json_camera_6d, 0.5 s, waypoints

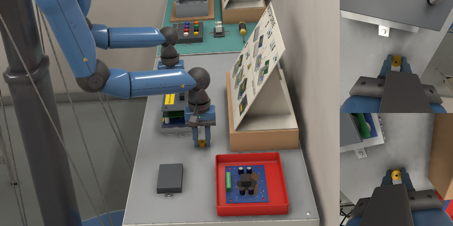R 103 93 1808, 9 87 49, 99 -4 -9, 27. L 13 -78 2129, 9 87 49, -99 5 9, 27. Base. Camera 987, -9 -87 -49
{"right": {"position": [0.103, 0.093, 1.808], "rotation": [0.061, -0.491, 0.869, 0.995, -0.045, -0.094], "gripper": 0.027}, "left": {"position": [0.013, -0.078, 2.129], "rotation": [-0.059, 0.492, -0.869, -0.994, 0.048, 0.095], "gripper": 0.027}, "base": [0.000, 0.000, 0.000]}

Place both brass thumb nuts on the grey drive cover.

{"right": {"position": [0.100, 0.068, 1.796], "rotation": [-0.119, -0.474, 0.872, 0.989, -0.133, 0.062], "gripper": 0.000}, "left": {"position": [0.011, -0.100, 2.115], "rotation": [0.125, 0.475, -0.871, -0.988, 0.138, -0.066], "gripper": 0.000}, "base": [0.000, 0.000, 0.000]}
